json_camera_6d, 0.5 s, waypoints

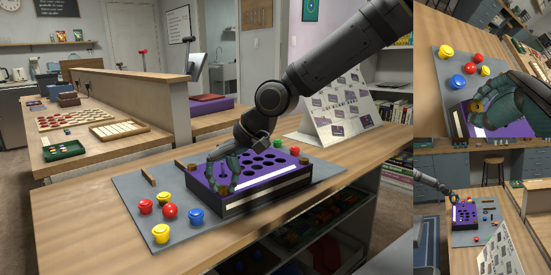R 37 104 560, 7 95 31, -91 -7 42, 18, tips 12 24 104, 21 55 106, 6 55 105. Base. Camera 358, -6 -95 -31
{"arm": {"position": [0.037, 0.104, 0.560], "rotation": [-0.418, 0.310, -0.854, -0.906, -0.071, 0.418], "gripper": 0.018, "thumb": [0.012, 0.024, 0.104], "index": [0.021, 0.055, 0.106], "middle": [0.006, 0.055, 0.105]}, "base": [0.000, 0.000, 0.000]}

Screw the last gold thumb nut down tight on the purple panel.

{"arm": {"position": [0.035, 0.104, 0.560], "rotation": [-0.906, 0.189, -0.379, -0.418, -0.260, 0.870], "gripper": 0.003, "thumb": [0.014, 0.034, 0.101], "index": [0.019, 0.048, 0.103], "middle": [0.005, 0.050, 0.103]}, "base": [0.000, 0.000, 0.000]}
